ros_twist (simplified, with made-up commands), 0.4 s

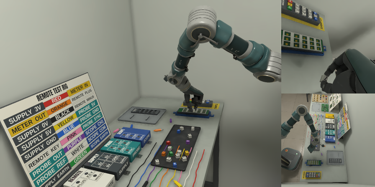R 72 -497 92, 5 7 -100, -95 32 -3, 2, tips 15 35 124, 16 60 125, 7 44 64, -10 42 57, -22 41 52. Base. Camera 1039 26 561, -70 -64 -32, -64 76 -10

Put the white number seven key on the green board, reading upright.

twist: {linear: {x: -0.189, y: -0.043, z: -0.028}, angular: {x: 0.08, y: -0.10, z: -1.39}}
gripper: {position: 0.000}
thumb: {thumb_x: 0.000, thumb_y: 0.000, thumb_z: 0.000}
index: {index_x: 0.000, index_y: 0.000, index_z: 0.000}
middle: {middle_x: 0.000, middle_y: 0.003, middle_z: -0.001}
ring: {ring_x: 0.000, ring_y: 0.000, ring_z: 0.000}
little: {little_x: -0.001, little_y: 0.002, little_z: -0.002}
cmd_vel: {linear: {x: 0.000, y: 0.000}, angular: {z: 0.000}}
